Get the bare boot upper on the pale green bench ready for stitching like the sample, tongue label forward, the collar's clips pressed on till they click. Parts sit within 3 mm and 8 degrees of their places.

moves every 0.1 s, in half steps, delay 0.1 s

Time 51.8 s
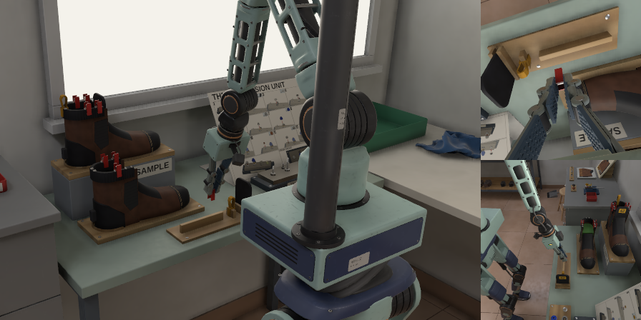C522 R486657591479594528420500440011e518510544

R426432486
R424432484
R422432484
R422436484
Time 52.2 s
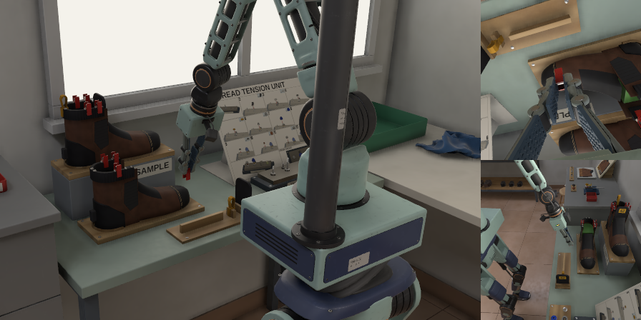C522 R471644588479594528421501439011e519505535

R416446484
R409458482
R406470482500498500500
R408480480
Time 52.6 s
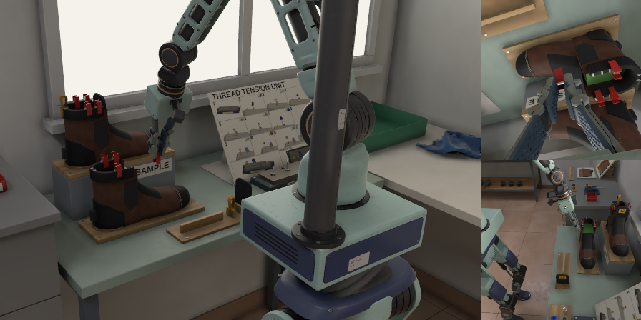C522 R452633584479594528421501439011e516503527

R429490486
R450496491
R475500496
hold
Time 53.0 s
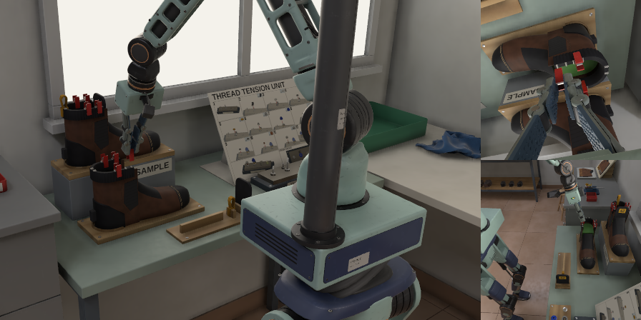C522 R438631582479594528421501438011e508506526

hold
hold
R499516499
R499534499500500503500
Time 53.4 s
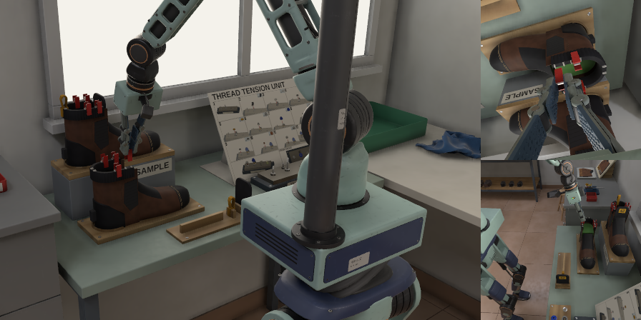C522 R438632581479594528421501438011e507507526

R499538499
R501534499
R500530500
R500528500
